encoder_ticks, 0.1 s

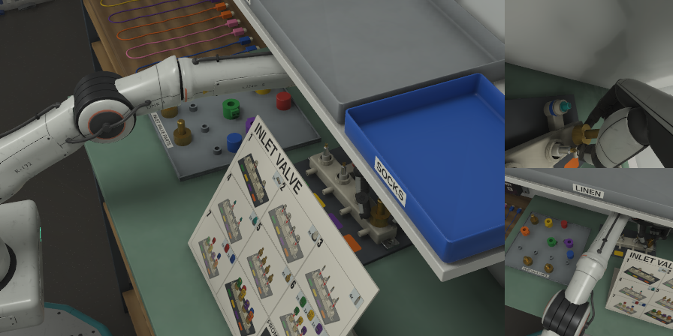R joints 0 55 38 -68 85 12, 839 -164 62, -25 -37 -90, 80 -60 2, 16, tips 17 39 177, 22 88 178, 9 63 89, -14 61 80, -32 59 72. Torso joints 320. Base. Camera 408 -1131 1130, 14 72 -68, 98 -22 -3
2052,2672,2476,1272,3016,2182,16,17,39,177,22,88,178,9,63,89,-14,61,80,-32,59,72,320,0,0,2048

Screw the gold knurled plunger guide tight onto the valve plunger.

2050,2697,2430,1256,3060,2186,2,28,59,172,24,74,174,9,63,89,-15,60,80,-31,59,72,320,0,0,2048
